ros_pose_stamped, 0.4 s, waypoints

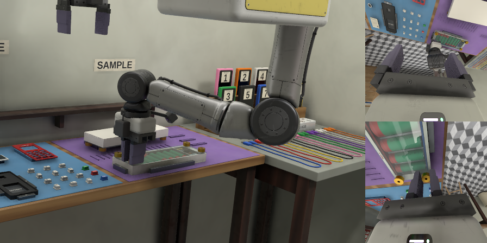R 299 -20 42, 0 0 -100, -100 4 0, 18. L 420 51 333, 0 0 -100, 0 -100 0, 94. Base. Camera -563 778 405, 65 -73 -22, -73 -68 9
right_pose: {position: {x: 0.2993, y: -0.0198, z: 0.0422}, orientation: {x: 0.692, y: -0.722, z: 0.001, w: 0.002}}
right_gripper: {position: 0.0183}
left_pose: {position: {x: 0.4201, y: 0.0514, z: 0.3327}, orientation: {x: -1.000, y: 0.000, z: 0.000, w: 0.000}}
left_gripper: {position: 0.0940}
base: {forward: 0.0000, left: 0.0000, turn_left: 0.000}

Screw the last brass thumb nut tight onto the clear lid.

right_pose: {position: {x: 0.2997, y: -0.0207, z: 0.0422}, orientation: {x: 0.684, y: -0.729, z: 0.001, w: 0.001}}
right_gripper: {position: 0.0302}
left_pose: {position: {x: 0.4202, y: 0.0513, z: 0.3328}, orientation: {x: -1.000, y: 0.000, z: 0.000, w: 0.000}}
base: {forward: -0.0001, left: -0.0002, turn_left: 0.000}
